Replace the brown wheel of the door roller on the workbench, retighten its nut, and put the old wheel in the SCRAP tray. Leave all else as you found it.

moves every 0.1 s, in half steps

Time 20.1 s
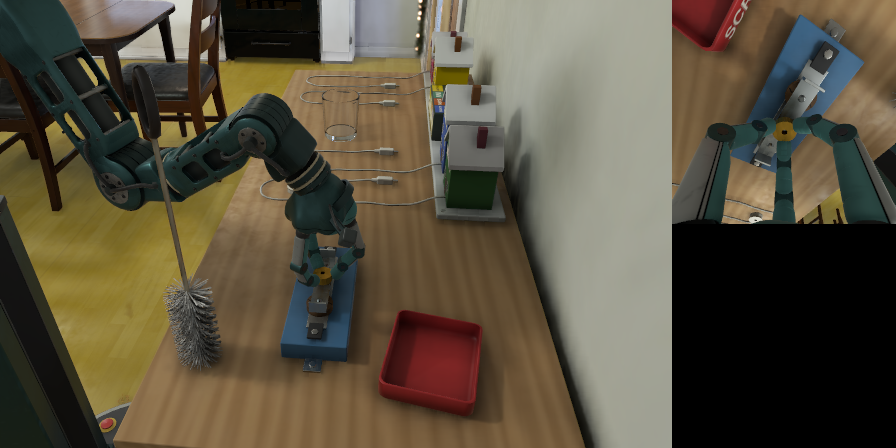C535 R495629407500600500400500508021t500481651i518510651m486508650e423601431

R498504499500442500500
R498504499500422503500
R500504497500410503500
R501504498502408501500
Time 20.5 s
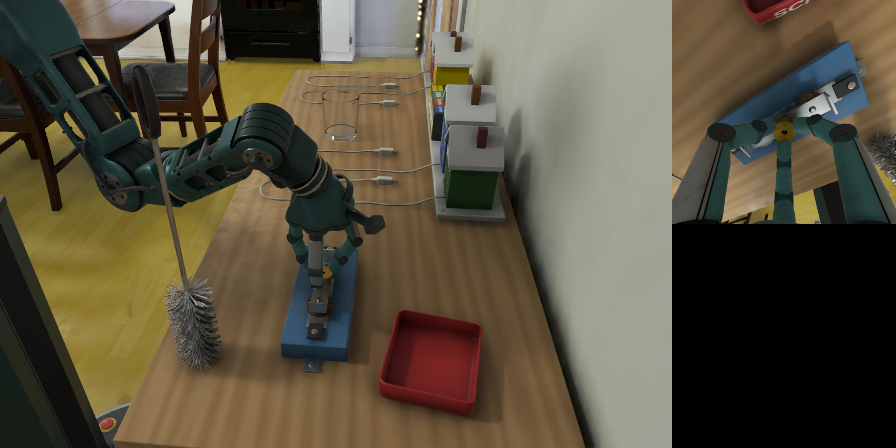C535 R495629407500600499411499454021t500481651i518510651m486508650e426599427

R501504498503408500500
R501504498503412500500
R503504500502428501500i463477470m532481474
R503504503500450500500i463477470
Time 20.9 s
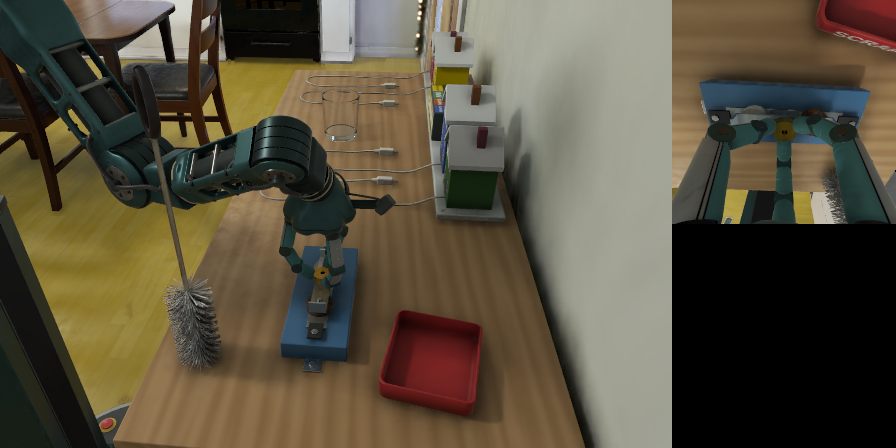C535 R495629406500600500449500414021t500481651i518510651m486508650e431594422

R503504503500472500500i463477470
Ri464477471
Ri464477471
Ri464477471
Ri464477471
Ri464477471
Ri464477470
Ri464477470
Rt500523487i471481480m526485482
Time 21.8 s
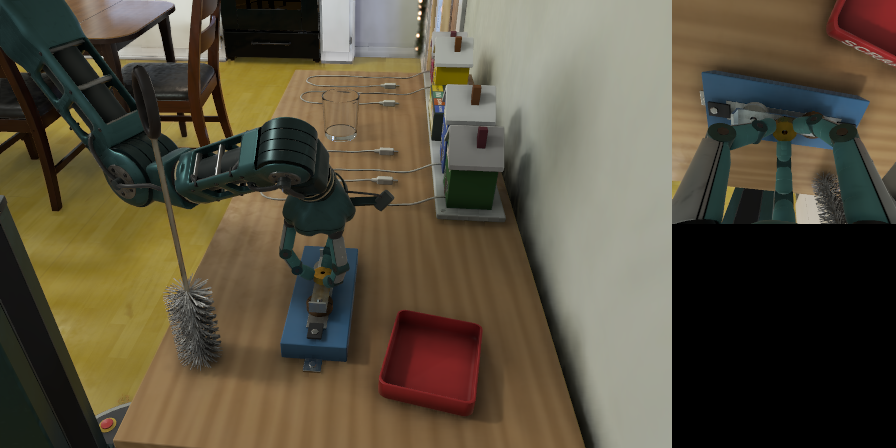C535 R495629406500600500456500410022t500480651i518510651m485508650e433593421

R503502503t500508496i489493495m510495495
Rt500499500i500500501m500500501
Rt500499500i501500500m499500500
R503502503502502501500t500498500i501501500m499500500
R503502503502514501500t500498500i501501499m499501499
R502502501500532500500t500494500i505503500m494503500
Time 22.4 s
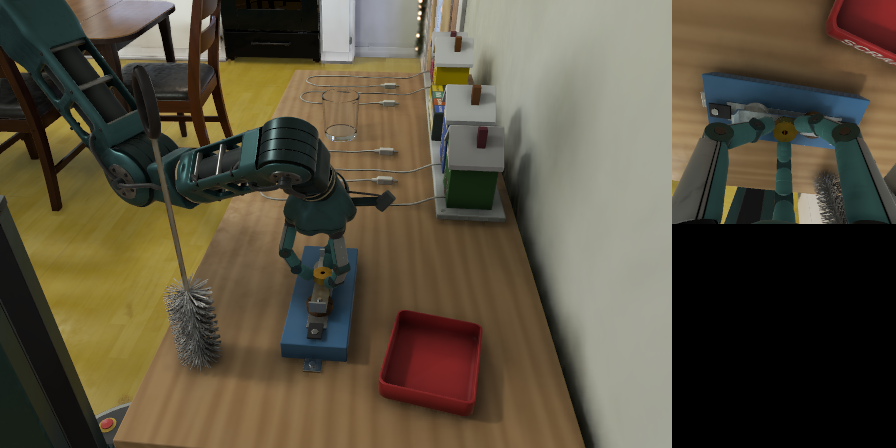C535 R495629406500600500453500412027t500478651i520512652m483510651e433593421

R502502501500556500500t500492501i508504501m490506501
R500500500500574500500m490506501
R500500500500584500500t500496501i504502501m494503501
R497500500500586500500
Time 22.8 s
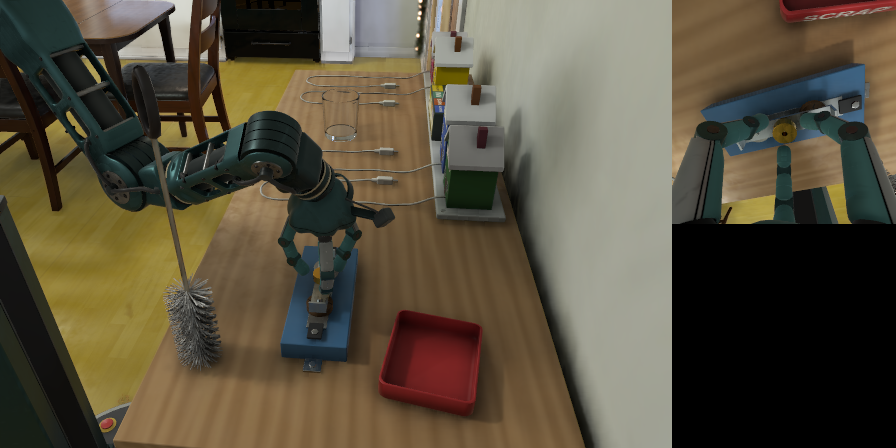C535 R495629406500600500417500445045t500470652i527516652m473515652e427598425

R500500500498586499500
R500500500498582499500t500499500
R502500501500566500500
R502500501500544500500
